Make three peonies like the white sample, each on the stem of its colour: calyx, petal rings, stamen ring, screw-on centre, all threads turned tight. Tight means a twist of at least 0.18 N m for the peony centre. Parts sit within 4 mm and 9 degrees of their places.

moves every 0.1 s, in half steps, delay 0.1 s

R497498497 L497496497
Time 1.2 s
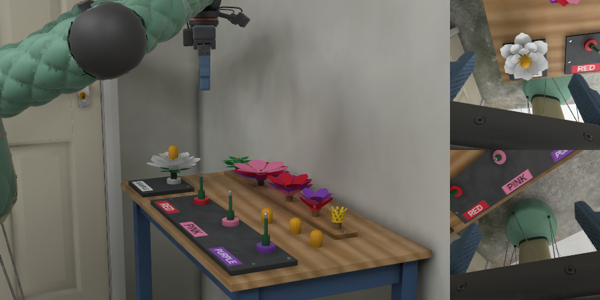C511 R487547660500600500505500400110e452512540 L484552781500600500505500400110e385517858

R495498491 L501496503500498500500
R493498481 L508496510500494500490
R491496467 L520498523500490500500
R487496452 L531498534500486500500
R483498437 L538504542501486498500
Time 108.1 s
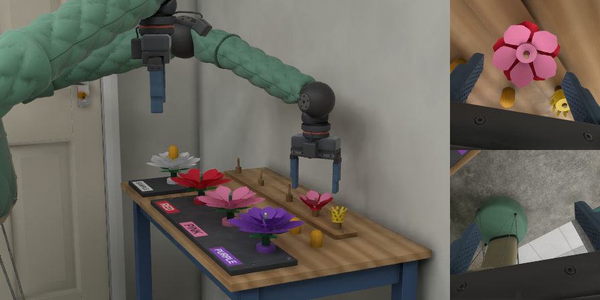C511 R468547588500600500505500400110e399533492 L551614691500600500590500456092e466526780

hold
hold
hold
L497508501
L497518501502500501500
L497522501
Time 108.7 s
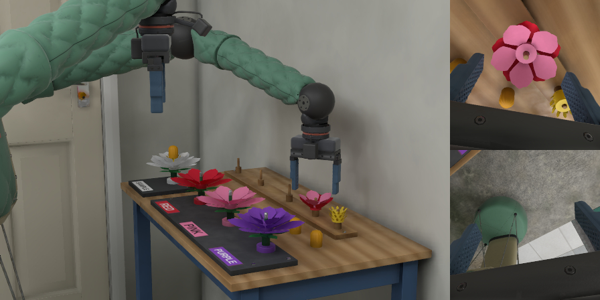C511 R468547588500600500505500400110e399533492 L551617691500600500590500456092e466528780

L499516502
hold
hold
L497496501500500500478
hold
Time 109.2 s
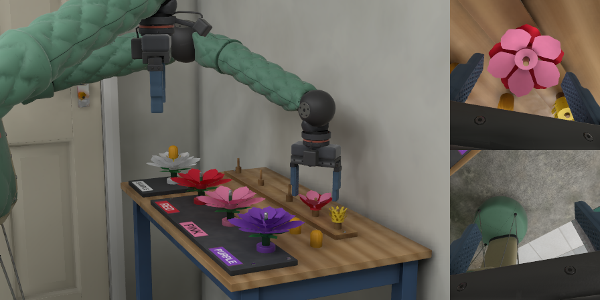C511 R468547588500600500505500400110e399533492 L551619691500600500590500456092e467529780

L497498501
hold
hold
hold
L497488501e503502488
L497480501e504498486
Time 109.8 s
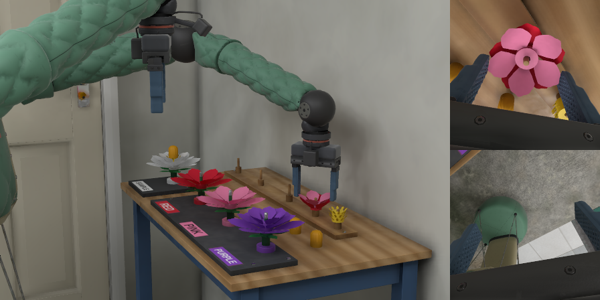C511 R468547588500600500505500400110e399533492 L551619691500600500590500456081e467529780

L497470501e503498488
L497466503e502498490
L491458500500504500500e499490493
L478456496500508500500
L454456490500512500500
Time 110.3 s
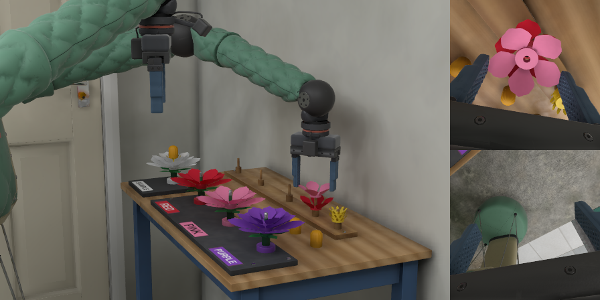C511 R468547588500600500505500400110e399533492 L551612690500600500589500455081e466525780

L431460483500516500500
L411468479500518500500e489480515
L398474473500518500500e487476514
L393482470499518502500e491484511
L392490472499516502500e491488509
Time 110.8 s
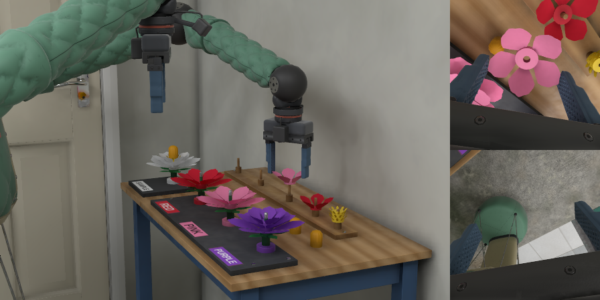C511 R468546588500600500505500400110e399533492 L532603685501600501582500443081e461517786

L394496473499518502500e493488506
L402498475501518503500
L415498479501518503500
L429500483499516502500
L450502488499514502500
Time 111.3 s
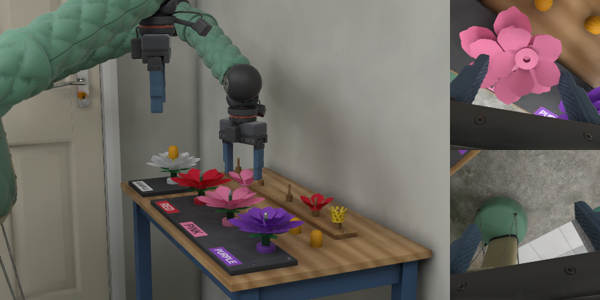C511 R468547588500600500505500400110e400533492 L504602677500600501570501429081e457512790

L469506495500512500500
L486504498
L493500501
hold
hold
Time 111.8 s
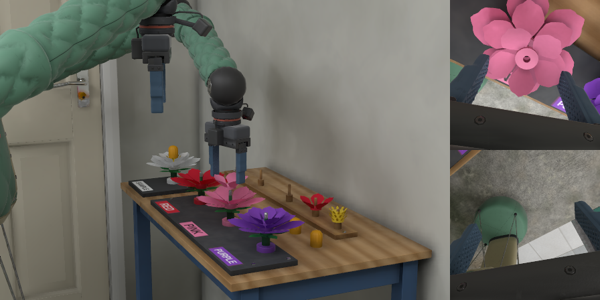C511 R468547588500600500505500400110e400533492 L498603676500600501565501424081e458512790

hold
L499498502
L499502502
L497506501
L497508501
L497508501
L499508502e508508488
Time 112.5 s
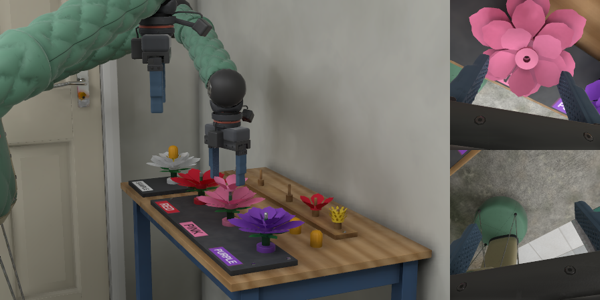C511 R468547588500600500505500400110e400533492 L498605676500600501565501424081e458514790

L499508502
L497506501500500500500
L497506501
L497508501
hold
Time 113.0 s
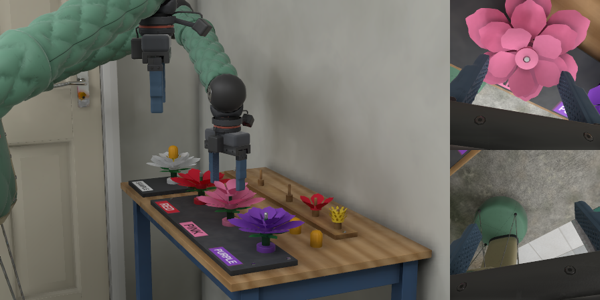C511 R468547588500600500505500400110e400533492 L499608676500600501565501424081e459514789

L497500501
hold
hold
L499502502499500502500
L499508502
L499510502
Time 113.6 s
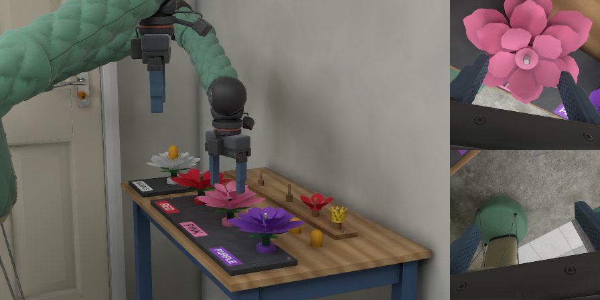C511 R468547588500600500505500400110e400533492 L499610676499600501565501424081e459515789

L497508503498500499510
L497504503498500499508
hold
hold
hold
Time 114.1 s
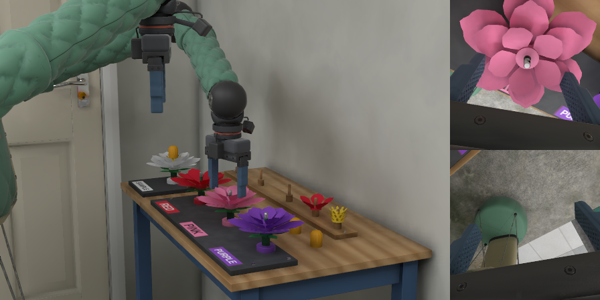C511 R468547588500600500505500400110e400533492 L499611676499600500565501424089e459516790

hold
L497488501
L501480503
L513478506
L528482511500500500503
L550488516e509510491
L569492523e510512487
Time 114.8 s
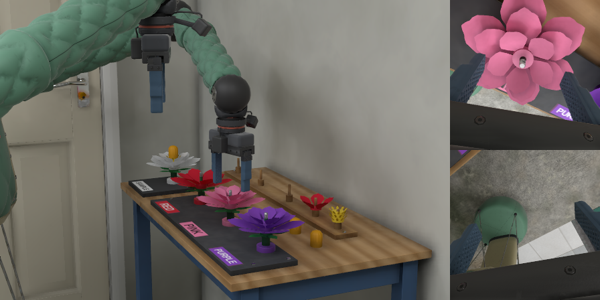C511 R468546588500600500505500400110e400533492 L502608677499600500565501424089e459516790

L587494527e514520484
L600498531e517530482
L604500532e520530476
L604504532499500497500e521532472
L602510532
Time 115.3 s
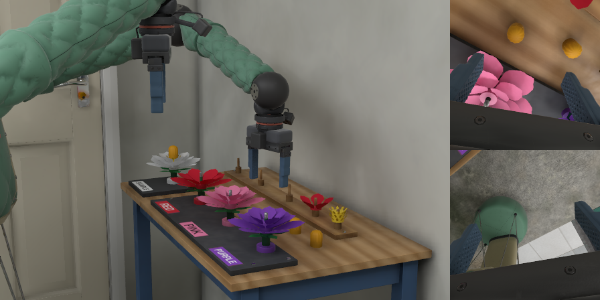C511 R468547588500600500505500400110e400533492 L526607684498600500565501424092e461519788

L594516530
L579522525
L557526520e522536466
L530526512
L513520506
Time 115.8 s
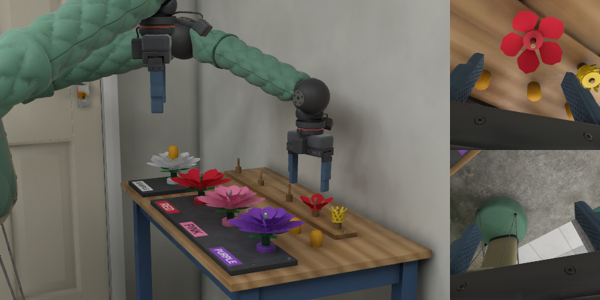C511 R468547588500600500505500400110e399533492 L549614691499600500565501424092e466528782

L503510503
L499502502
L499498502501500498500
hold
hold
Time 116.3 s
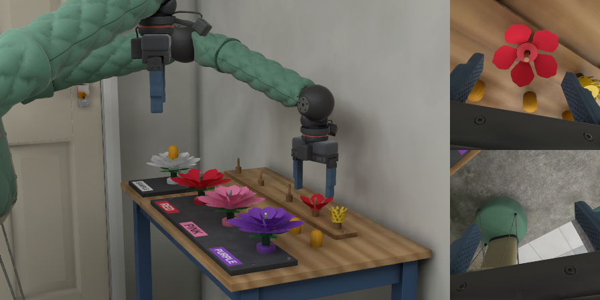C511 R468547588500600500505500400110e399533492 L551616691500600500566500424092e466530782

hold
L497508501
L497520501
L499524502
L499516502
L497506501
